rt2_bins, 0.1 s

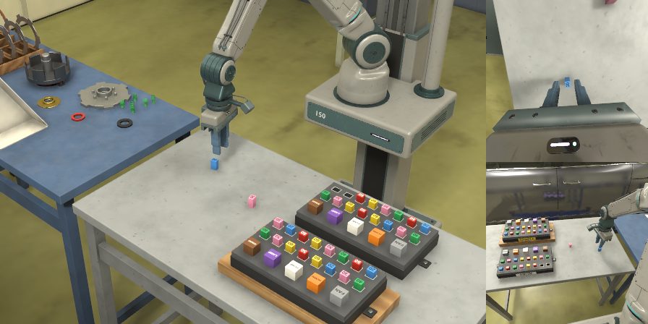R 542 -139 78, 0 1 -100, 98 18 0, 29. Camera 1736 888 1107, -64 -51 -57, -62 78 0

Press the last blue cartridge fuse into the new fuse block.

0 128 126 122 128 127 129 187
